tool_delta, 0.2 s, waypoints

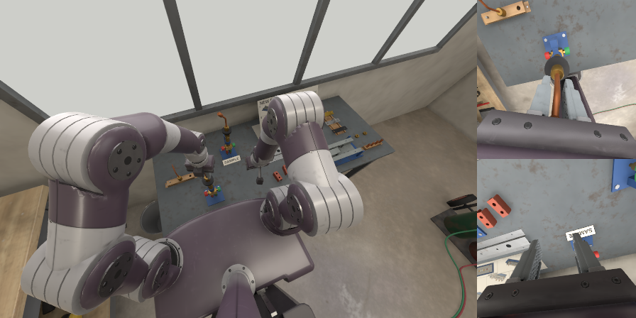R 73 710 374, -7 96 29, -98 0 -22, 51. L -137 611 281, -1 100 0, 100 1 -6, 22. Base. Camera 1728, 0 86 50, 100 0 0

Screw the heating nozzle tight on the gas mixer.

R500500500500500500500 L500500500500500500478
